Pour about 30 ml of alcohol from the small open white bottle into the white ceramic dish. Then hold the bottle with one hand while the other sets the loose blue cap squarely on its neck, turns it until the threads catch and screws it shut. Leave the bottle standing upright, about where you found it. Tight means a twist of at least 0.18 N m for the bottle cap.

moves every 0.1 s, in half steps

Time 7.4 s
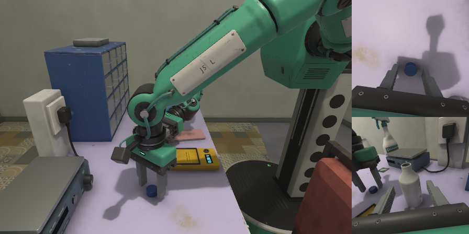C524 R474578383433518428427500568068e534526505 L486589346500600501421500562050e561477346

R470504468e529544456 L502510500e480500521
R479504480 Le487504511
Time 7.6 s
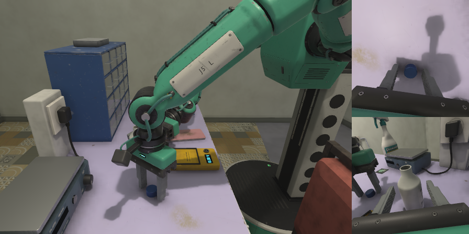C524 R471579380433518428427500568068e536530501 L486590346500600500421500562050e559476348

R489498487
L502496502
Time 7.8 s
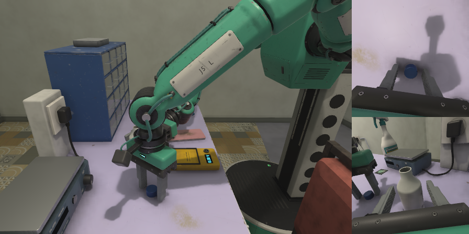C524 R470579378433518428427500568068e538531499 L486590346500600500421500562050e559476349

hold
R502498502
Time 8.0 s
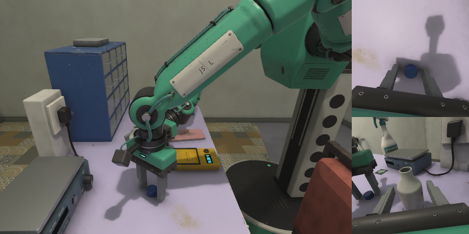C524 R470579378433518428427500568068e538531498 L486590346500600500421500562050e559476349

hold
R502496502500500500460 L502498502500500500460
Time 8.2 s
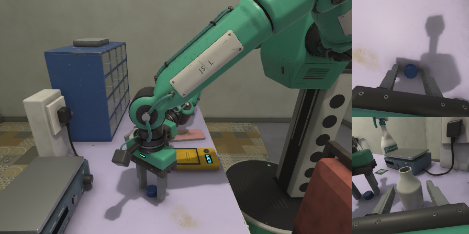C524 R470579378433518428427500568068e538532498 L486590346500600500421500562050e559476349

R504496502500500500460 L502498502500500500460
R502496502500500502460 L502496502500500500460
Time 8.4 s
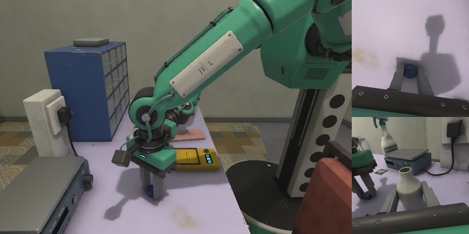C524 R470579378433518428427500568045e538531498 L486590346500600500421500562027e559476349

R502498502500500502460 L502496502500500500490
R502498502500500500490 L502496502500500500490
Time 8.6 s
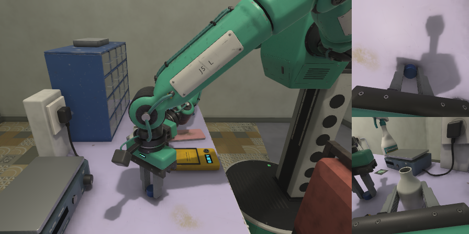C524 R470579378433518428427499568045e538532498 L486590346500600500421500562026e559476349

R502498502500500500490 L502498502500500500490
R502498502500500500490
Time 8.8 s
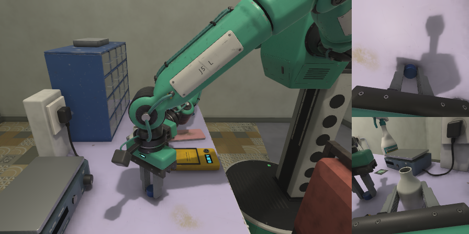C524 R470579378433518428427500568045e538531498 L486590346500600500421500562026e559476349

hold
hold
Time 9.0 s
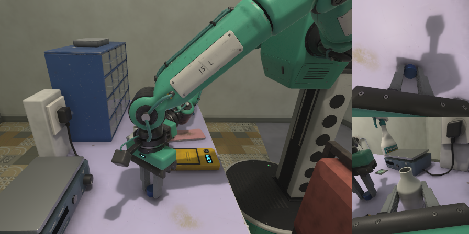C524 R470579378433518428427500568045e538531498 L486590346500600500421500562026e559476349

R504496502
R506492504 L502494502
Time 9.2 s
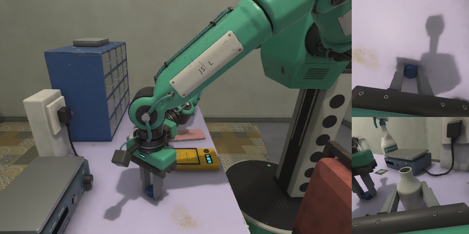C524 R470579378433518428427500568045e538531498 L486590346500600500421500562026e559476349

R507482509 L502486502
R509468515498500498500 L502474502
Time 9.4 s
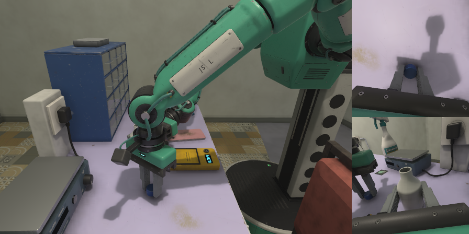C524 R470577379433518428427500568045e537530499 L486589346500600500421500562026e559475349

R514462521496502494500 L504462506500494500500e513494489
R516458529497504488500 L507450511500488500500e517486487
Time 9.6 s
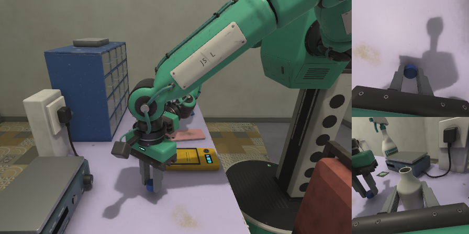C524 R472573381433519429428503569045e535527502 L486585347500600500420500560026e561474348

R515464535496506480500 L513444517500474500500e521478490
R513472543492508471500 L518442527500458500500e523470494
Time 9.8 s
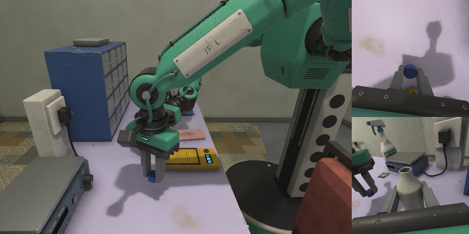C524 R473570385433523430430510571045e532522507 L487579349500600500414500551026e563471347

R512484547491508465500 L523442536500442500500e522464498
R512488549489508463500 L527442542500432500500e522462500
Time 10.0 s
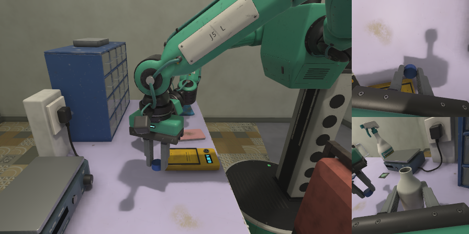C524 R474569390434529431434522572045e530518512 L489573352500600500405500530026e566466346

R514494549489508463500 L529444544500426500500e527470494
R516500549489510463500 L531444544500424500500e524470496
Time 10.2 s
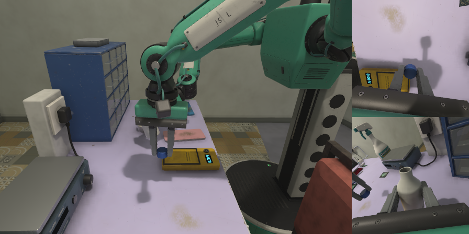C524 R476569395436535431440533573045e528516517 L492568357500600500400500504026e570462346

R516502547487510463500 L531444544500426500500e524472496
R516504549487510463500 L531444546500428500500e524474498
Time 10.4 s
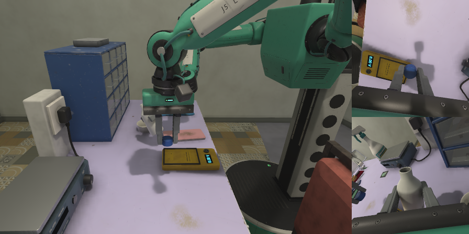C524 R477569400439540432448544573045e527514522 L495562361500600500402500478026e573458345

R518510552487510465500 L529448542500436500500e525482494
R518512550485510465500 L525450540500446500500e520480500
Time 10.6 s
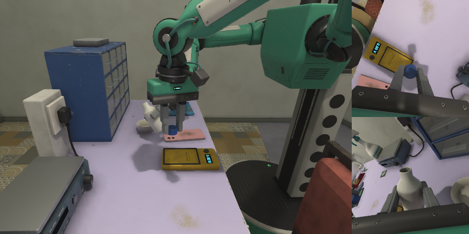C524 R479570405441545432457554573045e526514528 L498557365500600500410500457026e576456344

R520516550485510465500 L520460532500464498500e512480505
R520520550485508465500 L514472523500480498500e503484508
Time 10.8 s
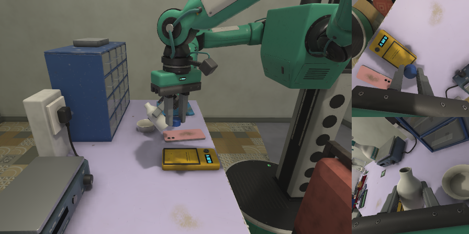C524 R481572410445548432467563571045e526515534 L500553368500600500415500447026e578453345

R521520546484508469500 L509484513e500492506
R519520540486508471500 L506494504500498500500
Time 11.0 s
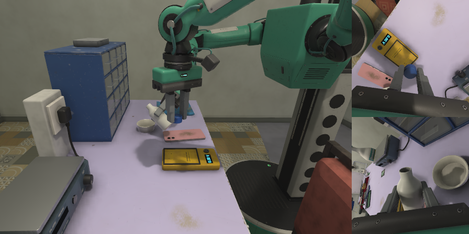C524 R483575414449550430477570568045e526517539 L501552369500600500416500445026e579452345

R516516529490506479500
R510508521493504485500
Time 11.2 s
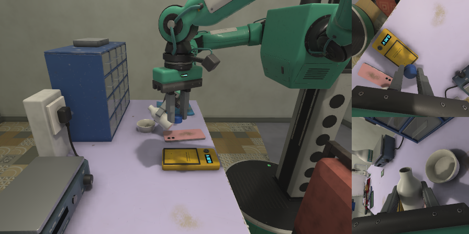C524 R484576417451551430483574566045e526519543 L501552369500600500416500445026e579452345

R507504513495502492500
hold
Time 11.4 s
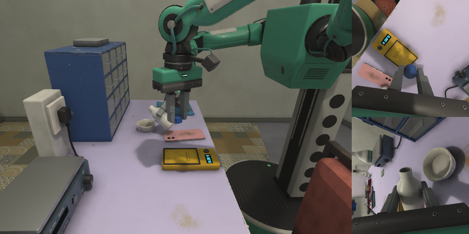C524 R484577418452552429486575565045e526520545 L501552369500600500416500445026e579452345

hold
hold
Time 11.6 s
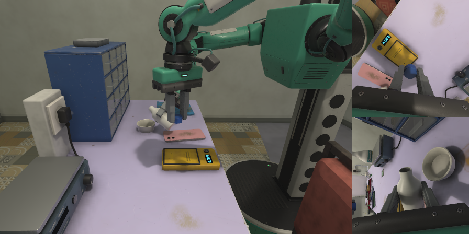C524 R484577418452552429486575564045e526520545 L501552369500600500416500445026e579452345

R500500500496500494500
R498500500493500485500
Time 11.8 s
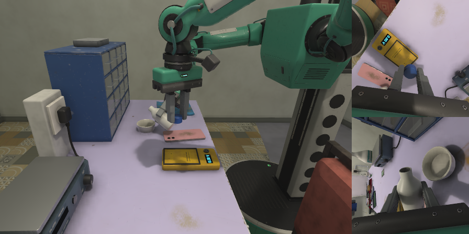C524 R484577418453552428488576563045e526520545 L501552369500600500416500445026e579452345

R500498500488500479500
R504498500486500473500
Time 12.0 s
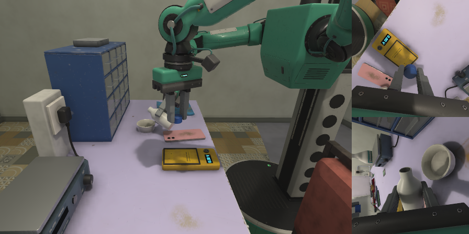C524 R484577417458552426495580560045e526519545 L500552369500600500416500445026e579452345

R506504500484500469500
R504508500484498471500
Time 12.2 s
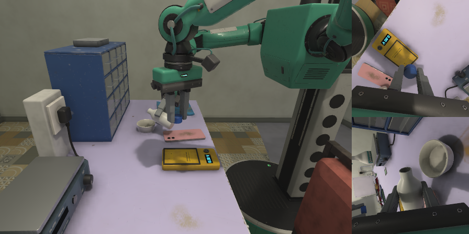C524 R484578417464553423504583555045e526518545 L501552369500600500416500445026e579452345

R504512502486500475500
R504510502488500479500
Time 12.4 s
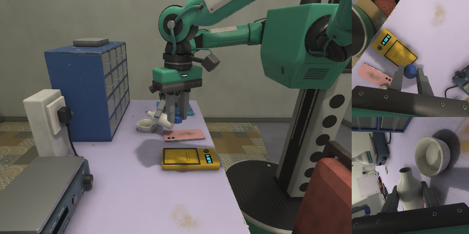C524 R484579417468552421511585551045e526516545 L501552369500600500416500445026e579452345

R504504502489500481500
R504498502491500483500
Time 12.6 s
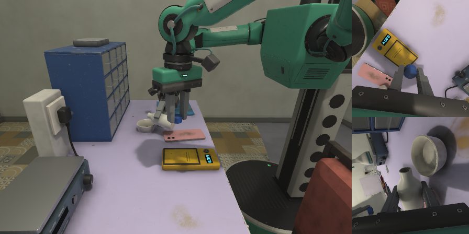C524 R484580417471550418517586547045e525515545 L500552369500600500416500445026e579452345

R504496502493500485500
R504496500495500490500
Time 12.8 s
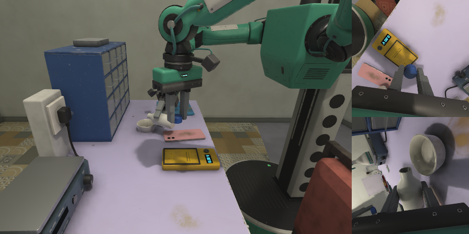C524 R485580417474550417521586546045e525512544 L501552369500600500416500445026e579452345

R502496502
hold
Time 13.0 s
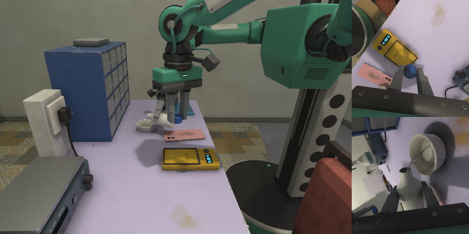C524 R485579417475550417522587545045e525510543 L501552369500600500416500445026e579452345

hold
hold
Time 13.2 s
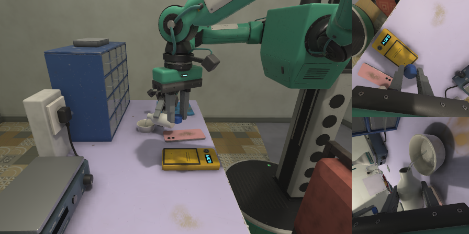C524 R485579417475550417522587545045e525510543 L501552369500600500416500445026e579452345

hold
R504496500496500494500
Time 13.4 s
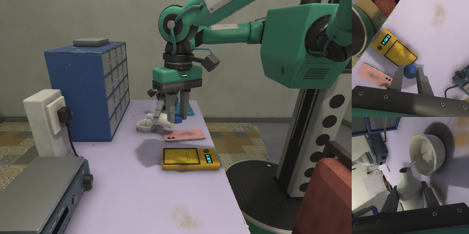C524 R485579417475550417522587545045e525510543 L501552369500600500416500445026e579452345

R502494502495500490500
R502492502
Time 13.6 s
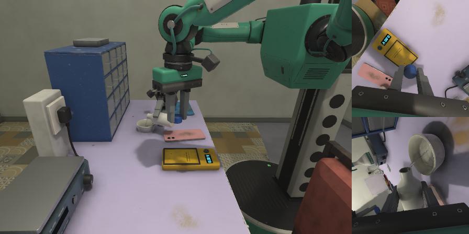C524 R484579417477549416526586543045e525507541 L501552369500600500416500445026e579452345

hold
hold
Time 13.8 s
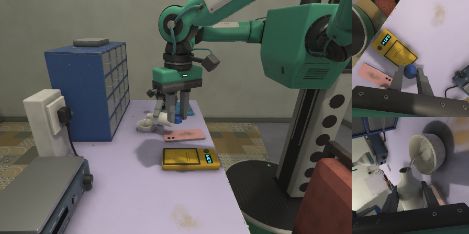C524 R484579417477549416526586543045e525506541 L501552369500600500416500445026e579452345

hold
hold
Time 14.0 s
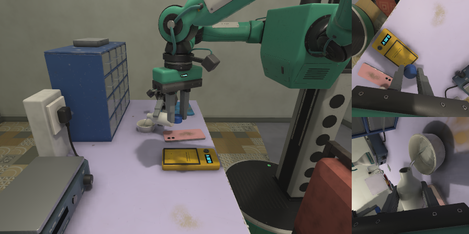C524 R484579417477549416526586543045e525506541 L501552369500600500416500445026e579452345

hold
hold
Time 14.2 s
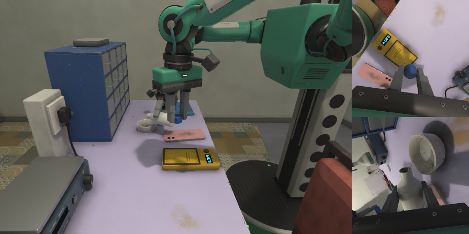C524 R484579417477549416526586543045e525506541 L501552369500600500416500445026e579452345

R506498500
hold
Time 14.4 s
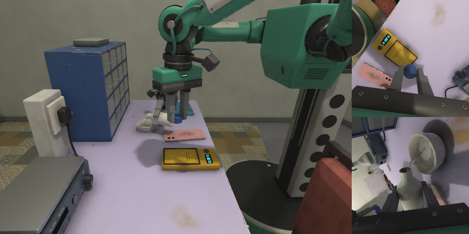C524 R485579417477549416526586543045e525506541 L501552369500600500416500445026e579452345

hold
hold
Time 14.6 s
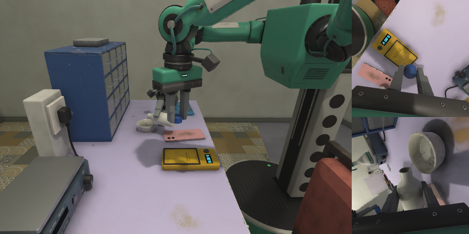C524 R485579417477549416526586543045e525506541 L501552369500600500416500445026e579452345

hold
R502496502496500494500
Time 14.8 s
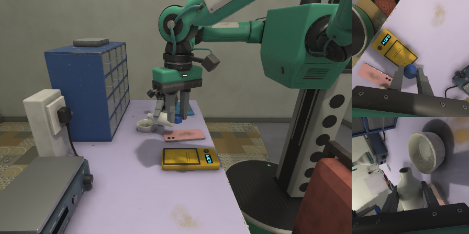C524 R485579417477549416526586543045e525506541 L501552369500600500416500445026e579452345

R502494502495500490500
hold
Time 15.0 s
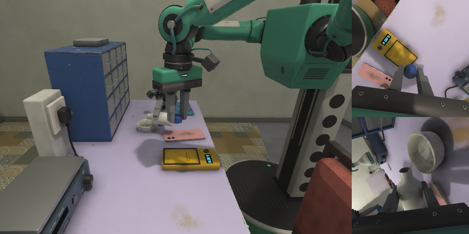C524 R485578417479548415530586541045e525503539 L501552369500600500416500445026e579452345

R502496502498500498500
hold
